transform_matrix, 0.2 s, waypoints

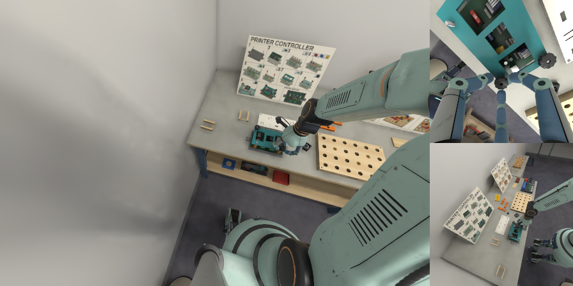R 388 4 74, 0 0 -100, 39 -92 0, 33, tips 0 -24 146, 22 12 146, -21 12 146. Base. Camera 32 228 669, 44 13 -89, 28 -96 0
matrix: 0.920 0.391 -0.001 0.388 0.391 -0.920 0.005 0.004 0.001 -0.005 -1.000 0.074; gripper: 0.033; thumb: 0.000 -0.024 0.146; index: 0.022 0.012 0.146; middle: -0.021 0.012 0.146
base: 0.000 0.000 0.000

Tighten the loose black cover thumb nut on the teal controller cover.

matrix: 0.615 0.788 0.004 0.388 0.788 -0.615 0.008 0.004 0.009 -0.002 -1.000 0.074; index: 0.021 0.012 0.146; middle: -0.021 0.013 0.146
